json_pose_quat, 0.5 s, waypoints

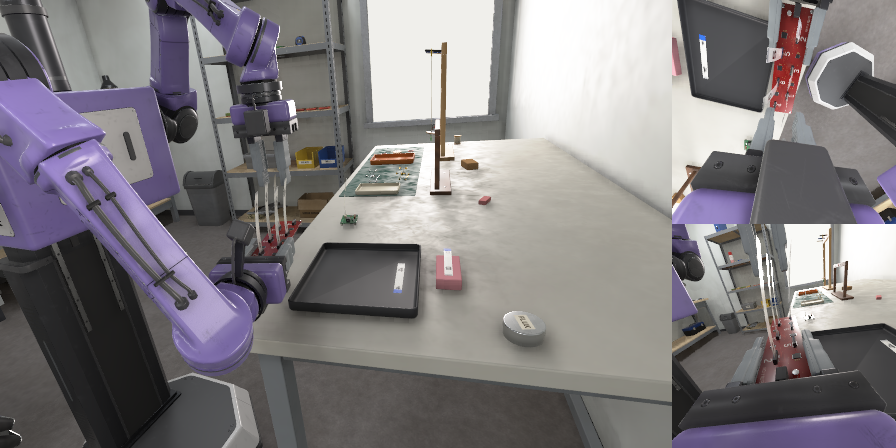R 497 -24 89, -26 97 0, 97 26 0, 49. L 475 49 186, 0 0 -100, -97 -23 0, 28. Camera 816 -465 330, -39 85 -37, 92 38 -9
{"right": {"position": [0.497, -0.024, 0.089], "rotation": [0.561, -0.431, -0.561, -0.430], "gripper": 0.049}, "left": {"position": [0.475, 0.049, 0.186], "rotation": [0.001, -0.786, 0.619, 0.000], "gripper": 0.028}}

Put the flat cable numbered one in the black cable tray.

{"right": {"position": [0.496, -0.024, 0.089], "rotation": [0.560, -0.433, -0.559, -0.430], "gripper": 0.039}, "left": {"position": [0.474, 0.048, 0.186], "rotation": [0.000, -0.786, 0.619, -0.002], "gripper": 0.000}}
